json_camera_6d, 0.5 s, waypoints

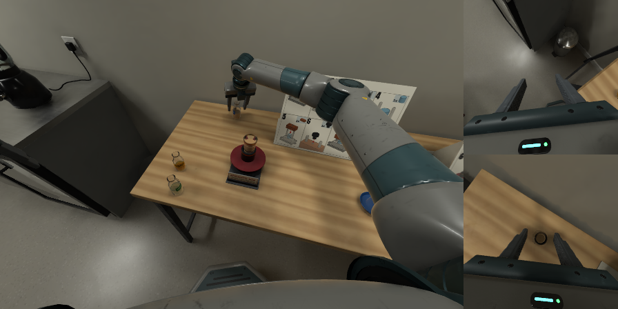R 26 -238 849, -6 28 96, 99 -13 10, 68. L -549 46 417, -24 41 88, 72 -53 44, 77. Base. Head -7 50. Camera 562, 0 -64 -77
{"right": {"position": [0.026, -0.238, 0.849], "rotation": [-0.151, -0.950, 0.273, 0.987, -0.127, 0.102], "gripper": 0.068}, "left": {"position": [-0.549, 0.046, 0.417], "rotation": [-0.652, -0.740, 0.164, 0.719, -0.535, 0.444], "gripper": 0.077}, "base": [0.000, 0.000, 0.000], "head": [-0.128, 0.877]}

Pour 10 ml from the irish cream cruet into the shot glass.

{"right": {"position": [0.037, -0.279, 0.733], "rotation": [-0.150, -0.950, 0.272, 0.987, -0.126, 0.103], "gripper": 0.128}, "left": {"position": [-0.549, 0.046, 0.418], "rotation": [-0.652, -0.741, 0.161, 0.718, -0.534, 0.447], "gripper": 0.077}, "base": [0.000, 0.000, 0.000], "head": [-0.127, 0.877]}
